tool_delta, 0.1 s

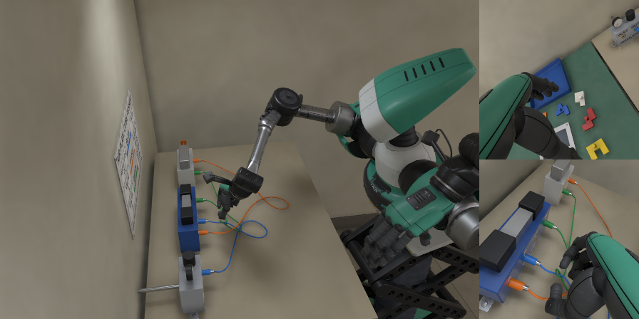R -86 831 985, -32 94 -8, -13 4 99, 13, tips 17 27 107, 17 66 108, 7 44 74, -10 41 65, -22 39 59. L 273 561 558, 0 100 0, 97 0 23, 96, tips 15 12 123, 21 -106 124, 4 -106 125, -13 -107 122, -28 -104 102. Base. Camera 939, -2 54 84, 100 3 0

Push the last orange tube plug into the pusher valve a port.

R480514455499499500513t498489501i499512500m500500500r500499501l500500500 L500500501 B500500500
